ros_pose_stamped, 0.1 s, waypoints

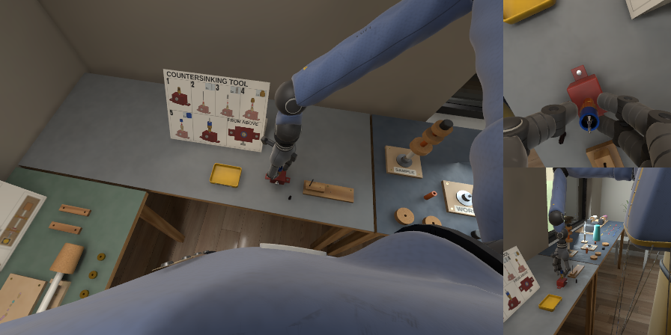R 530 -145 90, 0 0 -100, 75 -66 0, 21, tips 0 -23 176, 15 21 178, -15 21 178. Camera 121 -10 917, 46 -3 -89, -7 -100 0
pose: {position: {x: 0.5297, y: -0.1450, z: 0.0901}, orientation: {x: 0.910, y: 0.414, z: 0.000, w: 0.002}}
gripper: {position: 0.0214}
thumb: {thumb_x: 0.0000, thumb_y: -0.0228, thumb_z: 0.1764}
index: {index_x: 0.0152, index_y: 0.0213, index_z: 0.1779}
middle: {middle_x: -0.0152, middle_y: 0.0211, middle_z: 0.1778}

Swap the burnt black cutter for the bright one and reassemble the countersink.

pose: {position: {x: 0.5301, y: -0.1460, z: 0.0905}, orientation: {x: 0.851, y: 0.525, z: 0.000, w: 0.000}}
gripper: {position: 0.0212}
thumb: {thumb_x: 0.0000, thumb_y: -0.0230, thumb_z: 0.1762}
index: {index_x: 0.0152, index_y: 0.0201, index_z: 0.1776}
middle: {middle_x: -0.0152, middle_y: 0.0212, middle_z: 0.1775}
